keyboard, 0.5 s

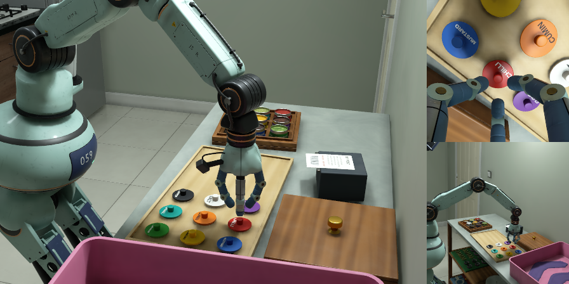R 59 616 1000, 1 100 0, 5 0 100, 28, tips 0 -22 146, 19 11 147, -19 11 147. Base. Camera 1484, 0 42 91, 100 0 0

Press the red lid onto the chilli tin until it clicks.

> f24 w1
